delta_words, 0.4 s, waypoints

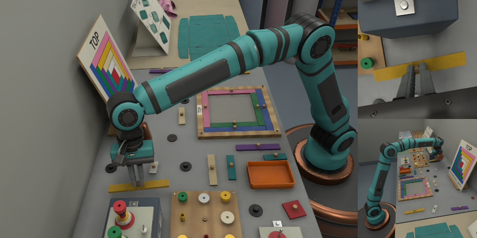R -160 679 497, 2 97 -26, -100 0 -9, 10. Camera 767, -4 67 74, 100 6 0

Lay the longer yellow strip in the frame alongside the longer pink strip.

R right 85 up 7 away 140 ccw 30 close 10
